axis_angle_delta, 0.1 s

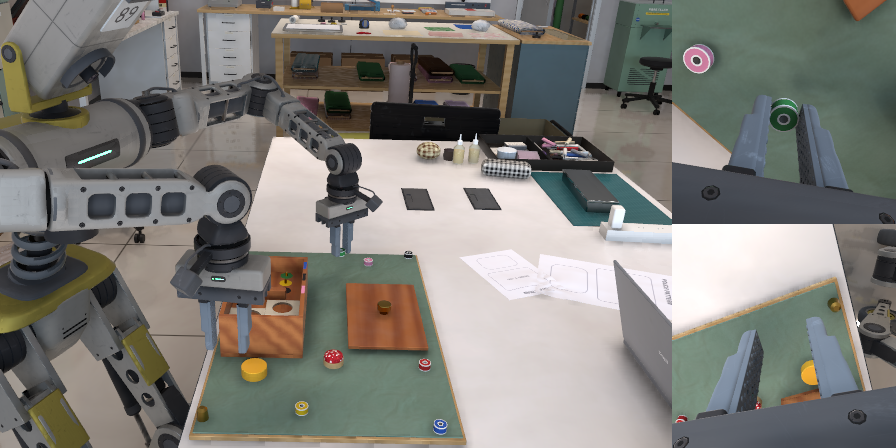R 459 -153 203, 0 0 -100, -96 -29 0, 34. L 379 419 69, 1 1 -100, -46 -89 -1, 20. Base. Camera 866 -744 693, -36 84 -41, 91 41 3

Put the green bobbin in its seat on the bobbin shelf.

right position: 0.0 0.0 0.0; rotation: -0.82 -0.32 -0.47 0.2
left position: -1.3 -3.9 2.1; rotation: -0.01 0.03 -1.00 9.4; gripper: 1.4
